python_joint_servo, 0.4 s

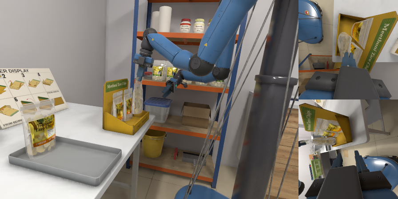R joints 42 -8 97 53 -98 -28, 397 -268 902, 42 68 -60, 0 -66 -75, 40. L joints -30 17 102 -6 -110 116, 502 -1 1014, 20 1 -98, 98 -2 20, 2. Torso joints 781. Base. Camera 235 842 1092, 23 -95 -21, -97 -25 8
right.servo_j([0.740, -0.141, 1.687, 0.918, -1.706, -0.486])
right.gripper.move(0.040)
left.servo_j([-0.524, 0.296, 1.788, -0.111, -1.911, 2.030])
left.gripper.move(0.002)
torso.move(0.781)
base.move(0.000, 0.000, 0.000)

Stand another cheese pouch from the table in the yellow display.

right.servo_j([0.740, -0.142, 1.688, 0.919, -1.706, -0.486])
left.servo_j([-0.614, 0.373, 1.621, -0.104, -1.845, 2.131])
left.gripper.move(0.000)
